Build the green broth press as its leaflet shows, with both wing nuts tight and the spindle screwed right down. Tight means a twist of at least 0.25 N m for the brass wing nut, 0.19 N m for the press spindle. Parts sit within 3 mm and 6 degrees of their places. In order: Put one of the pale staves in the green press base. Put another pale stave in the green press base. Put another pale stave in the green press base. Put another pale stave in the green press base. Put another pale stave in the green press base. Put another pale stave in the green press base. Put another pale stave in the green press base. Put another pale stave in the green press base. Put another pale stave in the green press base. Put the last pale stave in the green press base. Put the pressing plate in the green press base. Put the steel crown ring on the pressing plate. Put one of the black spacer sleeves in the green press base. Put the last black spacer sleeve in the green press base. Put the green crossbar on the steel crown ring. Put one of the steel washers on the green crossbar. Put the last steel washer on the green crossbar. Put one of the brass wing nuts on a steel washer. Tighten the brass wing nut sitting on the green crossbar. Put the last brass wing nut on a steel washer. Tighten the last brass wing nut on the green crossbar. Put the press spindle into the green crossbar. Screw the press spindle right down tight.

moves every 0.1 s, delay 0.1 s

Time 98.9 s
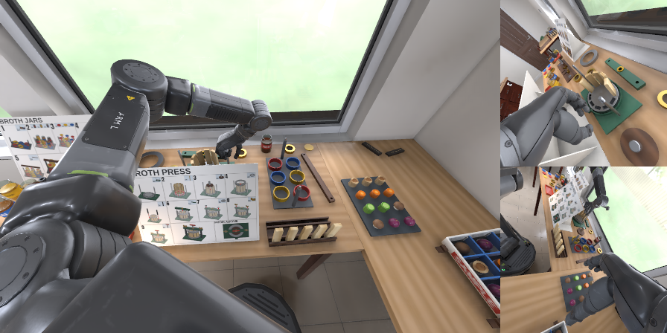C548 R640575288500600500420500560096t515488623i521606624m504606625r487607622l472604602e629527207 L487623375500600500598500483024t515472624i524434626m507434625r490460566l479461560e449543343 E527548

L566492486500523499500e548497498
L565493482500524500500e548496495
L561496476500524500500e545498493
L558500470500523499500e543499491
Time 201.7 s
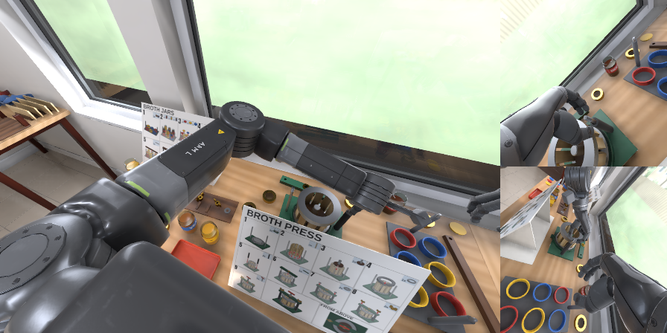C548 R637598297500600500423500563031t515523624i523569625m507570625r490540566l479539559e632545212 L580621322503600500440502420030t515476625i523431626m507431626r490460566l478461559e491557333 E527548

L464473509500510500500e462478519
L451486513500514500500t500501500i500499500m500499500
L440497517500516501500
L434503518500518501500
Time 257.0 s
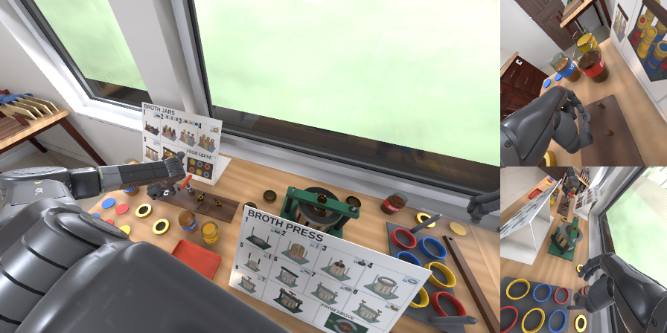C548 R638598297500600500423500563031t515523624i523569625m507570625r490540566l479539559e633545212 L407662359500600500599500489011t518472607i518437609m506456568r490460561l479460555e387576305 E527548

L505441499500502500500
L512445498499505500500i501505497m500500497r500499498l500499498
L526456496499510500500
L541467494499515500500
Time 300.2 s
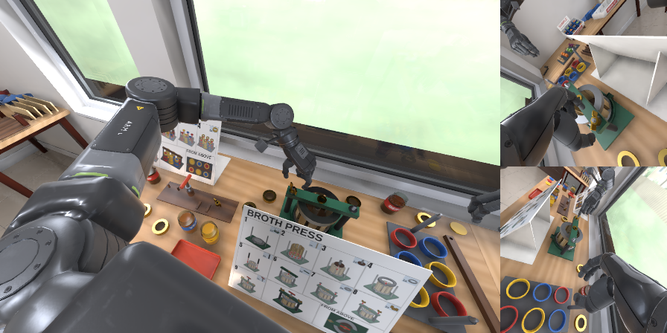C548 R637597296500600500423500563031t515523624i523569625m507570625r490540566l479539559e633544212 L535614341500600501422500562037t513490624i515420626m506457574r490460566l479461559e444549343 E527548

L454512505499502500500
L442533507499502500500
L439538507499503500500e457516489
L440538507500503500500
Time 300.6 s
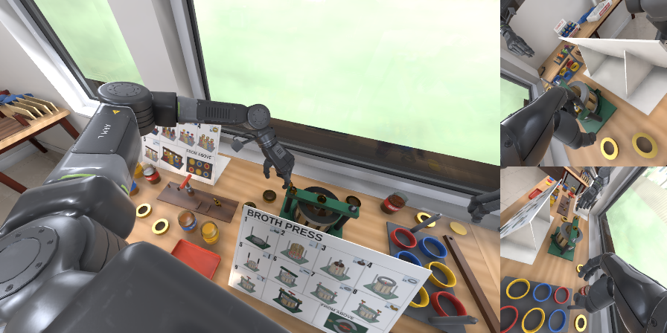C548 R637598296500600500423500563031t515523624i523569625m507570625r490540566l479539559e633544212 L515623343501600500424500564034t515487625i515420625m506457574r490460566l479461559e428554340 E527548

L440538507500503501500
L441538506500503501500
L440538506
L439539507500503500500e471510483
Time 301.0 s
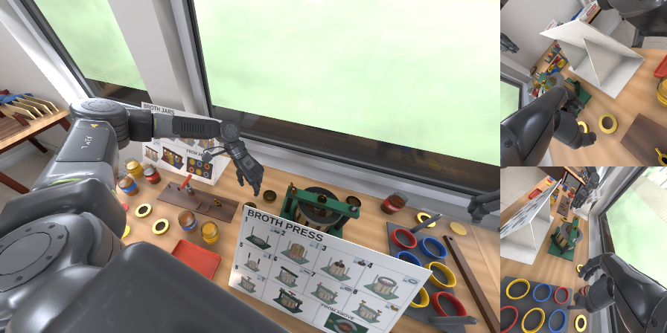C548 R638598296500600500423500563031t515523624i523569625m507570625r490540566l479539559e633544212 L492639346500600500426500567034t515487625i515420625m506457574r490460566l479461559e413560333 E527548

L441538507500503500500
L446535506
L454529505500502501500
L467520504
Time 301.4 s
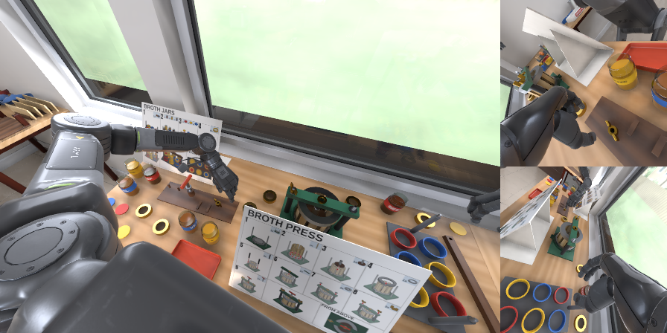C548 R638598296500600500423500563031t515523624i523569625m507570625r490540566l479539559e633545212 L471653349500600500428500570034t515487625i515420625m506457574r490460566l479461559e406564328 E527548

L480512502
L490506501
hold
hold
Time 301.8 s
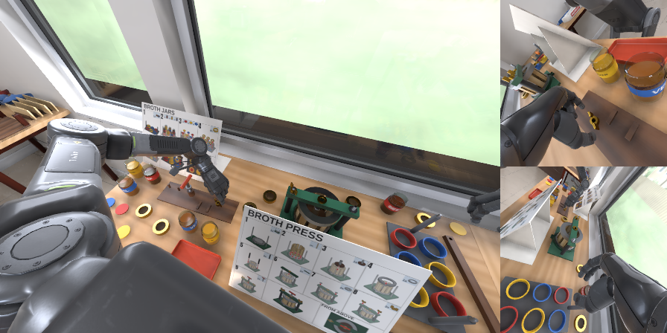C548 R638598296500600500423500563031t515523624i523569625m507570625r490540566l479539559e633545212 L465657350500600500429500570034t515487625i515420625m506457574r490460566l479461559e404566327 E527548

hold
hold
L500499499
L501499499
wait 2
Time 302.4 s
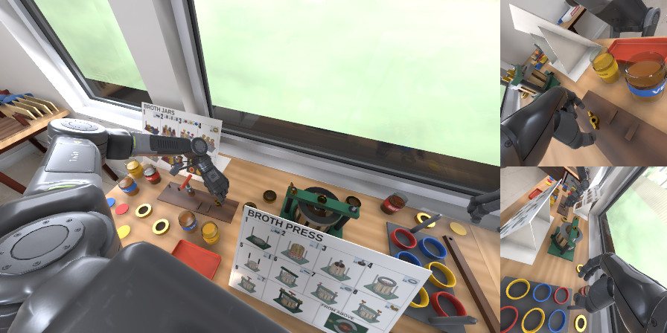C548 R638598296500600500423500563031t515523624i523569625m507570625r490540566l479539559e633545212 L466657350500600500429500570034t515487625i515420625m506457574r490460566l479461559e404566327 E527548

L500499499
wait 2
L499505497500499500500
L498510496500498500500
L498514496
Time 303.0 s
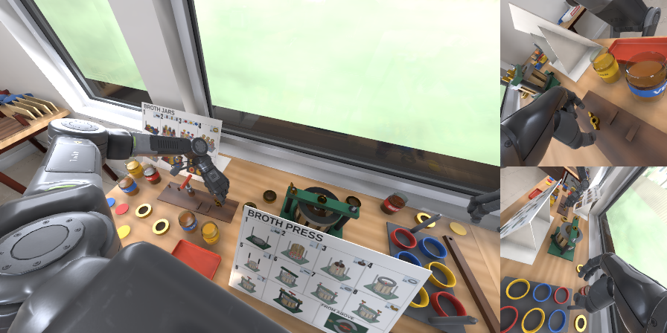C548 R638598296500600500423500563031t515523624i523569625m507570625r490540566l479539559e633545212 L466658349500600500428500570034t515487625i515420625m506457574r490460566l479461559e404566327 E527548

L499513498t500497500i500503500
L500509499t500495500i500505500
Li500505500e503499502
Lt500495500i500505500
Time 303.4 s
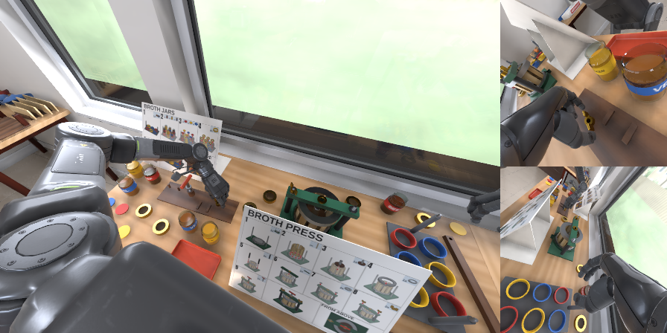C548 R638598296500600500423500563031t515523624i523569625m507570625r490540566l479539559e633544212 L465663348500600500427500569029t515484625i515423626m506457574r490460566l479461559e406568327 E527548

Lt500495500i500505500
Lt500499500i500502500
Lt500495499i500504499m500500499
Lt501491498i501509498m500500497r500499498l500499498
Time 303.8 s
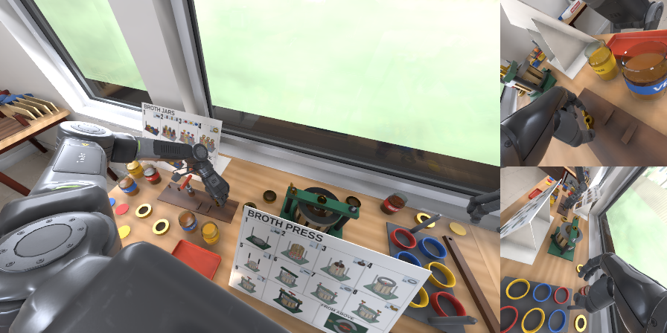C548 R638598297500600500423500563031t515523624i523569625m507570625r490540566l479539559e633545212 L466663348500600500427500569026t515482625i515426626m506457574r490460566l479461559e406568327 E527548

L500497499t501489498i501510498r500500497l501500497
L501489499500499500500t501489498i501511498m500500497r500500497l501500497
L505477498500496499500m500500497r500500497l501499497
L519463495500489499500m500500497r500500497l501499497
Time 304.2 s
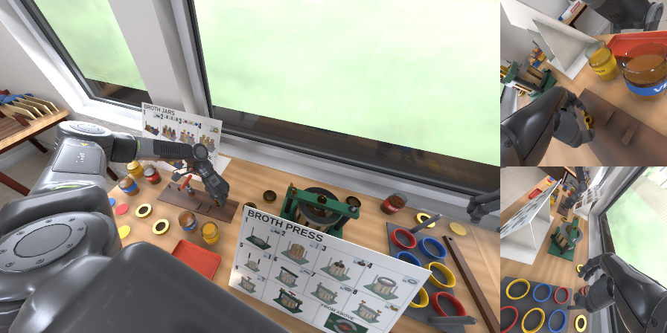C548 R638598296500600500423500563031t515523624i523569625m507570625r490540566l479539559e633545212 L466661348500600500427500568024t515481624i515427625m506457571r490460563l479461556e404566326 E527548

L535453491500481500500m500500497r500500497
L547450488500475500500m500500497r500499497l500500498e493480498
L553452486500473500500e499480502
L556457485499473500500m500500497r500499497l500500498e506482507
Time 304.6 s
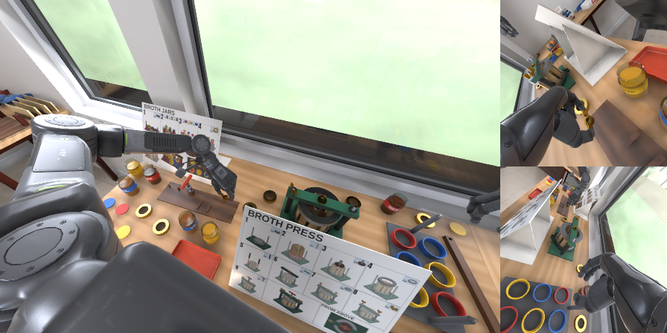C548 R638598297500600500423500563031t515523624i523569625m507570625r490540566l479539559e633545212 L480643345500600500412500547024t515481624i515427625m506457567r490459559l479460553e401559326 E527548

L558459485499473500500e516482513
L555464485499474499500
L553465486500476499500t500489498m500499498r499499499l500499499
Re500500500 L551468486500476499500e531488518
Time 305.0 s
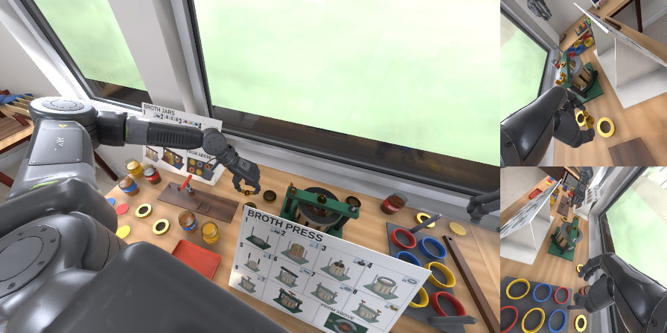C548 R638598297500600500423500563031t515523624i523569625m507570625r490540566l479539559e633545212 L502629340500600500401500513024t515481624i515427625m506457564r490459557l479460552e409552331 E527548

R499499499e500501500 L553470486500476500500e536501519
L556473486500475500500e545510520
Re500500499 L560479486500474500500e558509522
L565484485500472499500e573506520
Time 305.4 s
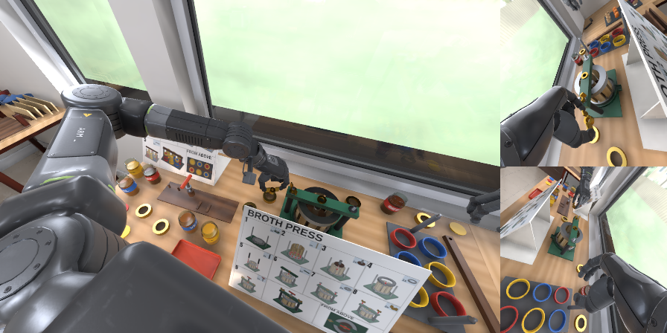C548 R638599297500600500423500563031t515523624i523569625m507570625r490540566l479539559e633545212 L524618335499600500402499482025t515481624i515427625m506456563r490458556l478459551e427554340 E527548

L568493484500471499500e584507515
L571494484501472499500
L572498484500472499500
L570501484500472500500
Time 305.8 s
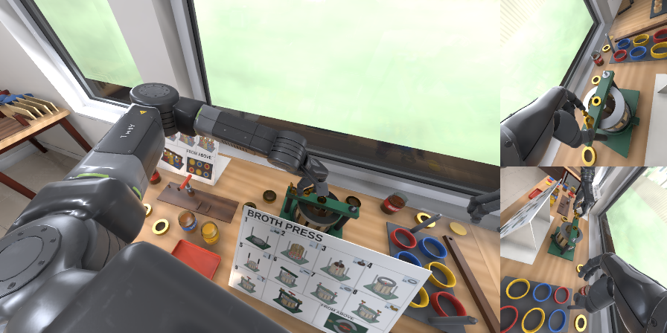C548 R638598296500600500423500563031t515523624i523569625m507570625r490540566l479539559e633544212 L551614328500600500415500447025t515481624i515427625m506456563r490458556l478459551e460556343 E527548

L570501484500471500500e592505476
L563502485501474500500
L546507489501481500500
L525510494501489500500
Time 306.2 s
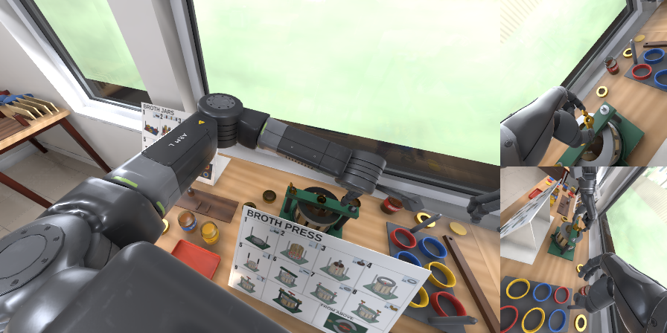C548 R637598296500600500423500563031t515523624i523569625m507570625r490540566l479539559e632544212 L577615323500600500439500420025t515481624i515427625m506456563r490458556l478459551e491558333 E527548

L508508499
hold
hold
hold
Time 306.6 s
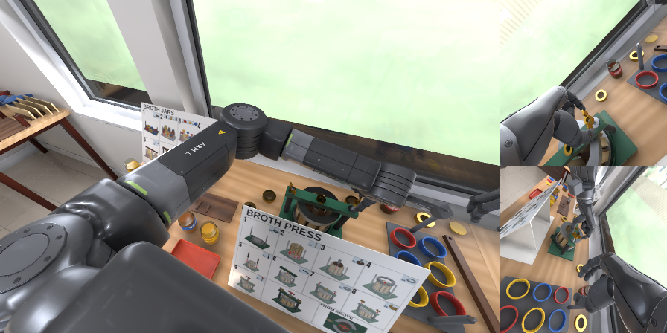C548 R637598297500600500423500563031t515523624i523569625m507570625r490540566l479539559e632544212 L582618322500600500444500417025t515481624i515427625m506456563r490458556l478459551e494560331 E527548

hold
hold
hold
L497499500
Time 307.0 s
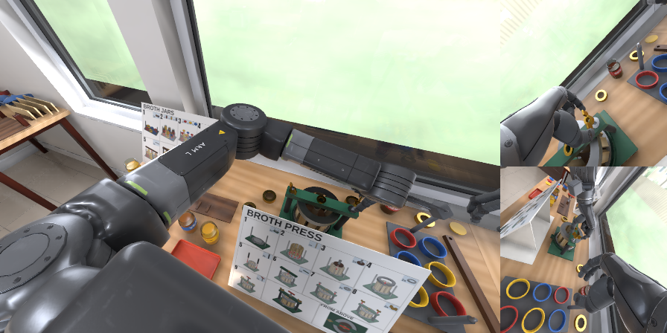C548 R637598297500600500423500563031t515523624i523569625m507570625r490540566l479539559e632544212 L582618322500600500444500417025t515481624i515427625m506456563r490458556l478459551e494560331 E527548

hold
hold
hold
hold
